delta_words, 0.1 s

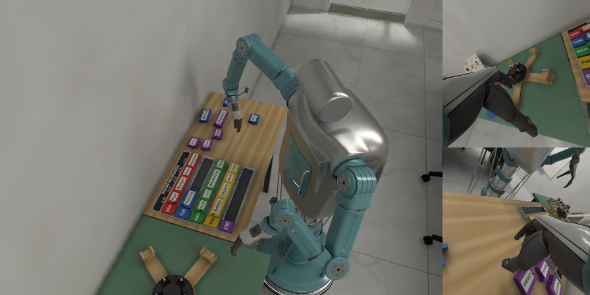R 60 1382 1377, -1 100 0, 17 0 -99, 35, tips 15 12 124, 15 81 125, 7 44 74. L 81 1223 615, 0 100 0, 96 0 29, 96, tips 15 12 123, 21 -106 124, 4 -106 125. Base. Camera 1450, -1 75 66, 100 2 0

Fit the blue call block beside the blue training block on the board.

R right 30 down 1 away 36 ccw 19 tipright 1 open 1t500500500i500500500m500500500 L right 0 B500500500
